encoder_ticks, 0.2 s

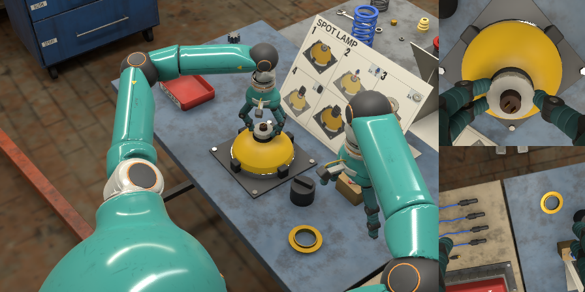R joints 152 49 -87 89 128 -97 -17, 439 -21 320, 0 0 -100, 0 100 0, 126, tips 0 -75 146, 12 74 147, -12 74 147. L joints 92 96 -60 97 -79 90 166, 495 424 117, 1 -1 -100, -77 64 -1, 43, tips 0 30 145, 12 -29 146, -12 -30 147. Torso joints 387. Base. Camera -66 -562 1193, 28 65 -71, 90 -43 -3
3777,2606,1056,3056,3500,947,1852,126,0,-75,146,12,74,147,-12,74,147,3093,3138,1365,3153,1145,3075,3933,43,0,30,145,12,-29,146,-12,-30,147,387,0,0,2048

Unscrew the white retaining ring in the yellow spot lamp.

3777,2605,1056,3056,3500,947,1852,126,0,-75,146,12,74,147,-12,74,147,3093,3137,1365,3151,1145,3076,3933,44,0,32,145,12,-31,146,-12,-32,147,387,0,0,2048
